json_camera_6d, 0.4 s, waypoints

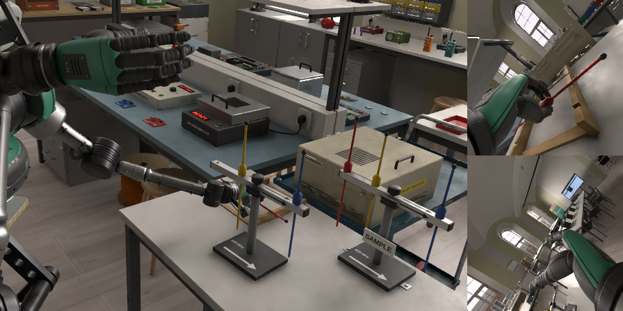R -101 -162 667, 79 -34 51, 60 28 -75, 96, tips 15 -12 123, 21 106 124, 4 106 125, -13 107 122, -28 104 102. L 71 147 1565, 24 53 81, -68 69 -25, 17, tips 15 -32 124, 23 -63 125, 6 -64 125, -10 -41 57, -21 -40 52. Base. Camera 822, 7 -90 -42
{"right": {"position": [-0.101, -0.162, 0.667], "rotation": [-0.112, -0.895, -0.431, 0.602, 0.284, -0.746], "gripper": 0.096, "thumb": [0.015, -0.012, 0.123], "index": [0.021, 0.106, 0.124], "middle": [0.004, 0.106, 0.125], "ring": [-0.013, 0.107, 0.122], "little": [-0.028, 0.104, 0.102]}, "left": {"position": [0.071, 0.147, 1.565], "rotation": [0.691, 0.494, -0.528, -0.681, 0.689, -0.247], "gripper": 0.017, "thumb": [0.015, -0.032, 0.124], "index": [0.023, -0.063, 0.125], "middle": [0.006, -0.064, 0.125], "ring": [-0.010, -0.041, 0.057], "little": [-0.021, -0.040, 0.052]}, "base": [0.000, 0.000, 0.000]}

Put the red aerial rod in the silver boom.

{"right": {"position": [-0.102, -0.163, 0.667], "rotation": [-0.113, -0.895, -0.431, 0.602, 0.283, -0.747], "gripper": 0.096, "thumb": [0.015, -0.012, 0.123], "index": [0.021, 0.106, 0.124], "middle": [0.004, 0.106, 0.125], "ring": [-0.013, 0.107, 0.122], "little": [-0.028, 0.104, 0.102]}, "left": {"position": [-0.015, 0.123, 1.559], "rotation": [0.713, 0.434, -0.551, -0.645, 0.715, -0.271], "gripper": 0.002, "thumb": [0.015, -0.039, 0.122], "index": [0.023, -0.059, 0.124], "middle": [0.006, -0.059, 0.123], "ring": [-0.010, -0.042, 0.056], "little": [-0.022, -0.041, 0.051]}, "base": [0.000, 0.000, 0.000]}
